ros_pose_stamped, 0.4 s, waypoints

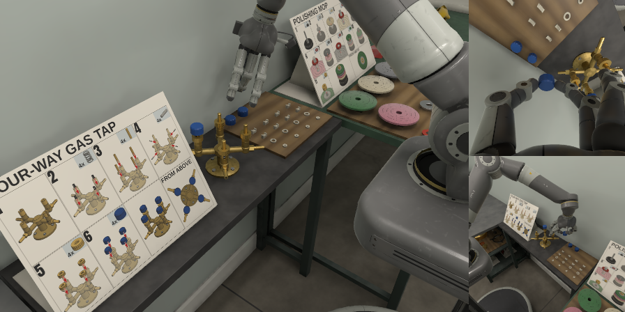R 642 -173 181, 23 21 -95, -62 79 2, 30, tips 0 -28 176, 30 102 172, 0 25 178, -30 102 172. Base. Camera 8 666 727, 49 -62 -61, -79 -62 0
pose: {position: {x: 0.6421, y: -0.1731, z: 0.1813}, orientation: {x: -0.322, y: 0.934, z: 0.061, w: 0.143}}
gripper: {position: 0.0299}
thumb: {thumb_x: 0.0000, thumb_y: -0.0283, thumb_z: 0.1760}
index: {index_x: 0.0303, index_y: 0.1024, index_z: 0.1723}
middle: {middle_x: 0.0000, middle_y: 0.0249, middle_z: 0.1780}
ring: {ring_x: -0.0303, ring_y: 0.1024, ring_z: 0.1723}
base: {forward: 0.0000, left: 0.0000, turn_left: 0.000}

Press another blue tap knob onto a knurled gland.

pose: {position: {x: 0.6331, y: -0.1126, z: 0.1933}, orientation: {x: -0.366, y: 0.918, z: 0.069, w: 0.136}}
gripper: {position: 0.0150}
thumb: {thumb_x: 0.0000, thumb_y: -0.0240, thumb_z: 0.1746}
index: {index_x: 0.0303, index_y: 0.1043, index_z: 0.1718}
middle: {middle_x: 0.0000, middle_y: 0.0181, middle_z: 0.1759}
ring: {ring_x: -0.0303, ring_y: 0.1042, ring_z: 0.1718}
base: {forward: -0.0002, left: 0.0000, turn_left: 0.001}
